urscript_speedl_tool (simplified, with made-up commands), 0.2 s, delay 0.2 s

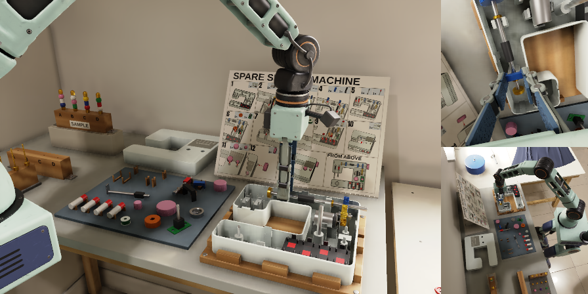R 134 370 700, -1 100 1, -37 1 -93, 29. Base. Camera 449, -1 37 93, 100 2 0

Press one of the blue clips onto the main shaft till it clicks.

speedl(in_tool([0.000, 0.000, 0.000, 0.00, 0.00, 0.00]), a=5)
rq_move(174)
set_base([0.000, 0.000, 0.00])
